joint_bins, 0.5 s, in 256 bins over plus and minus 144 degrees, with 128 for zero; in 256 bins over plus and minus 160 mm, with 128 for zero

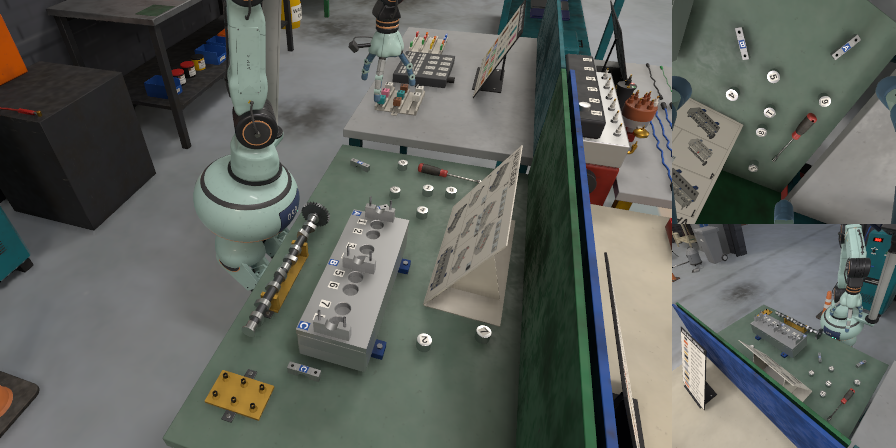R joints -33 -9 106 -5 75 -57, 298 179 384, 0 1 -100, -1 100 1, 142, tips 0 -80 147, 69 40 147, -69 40 147. Torso joints 266. Base. Camera 584 -1019 945, -26 70 -66, 94 33 -2

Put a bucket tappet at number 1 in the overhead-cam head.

133 136 132 132 115 119 188 128 137 128 116 121 128 140 121 128 128 128 128 128
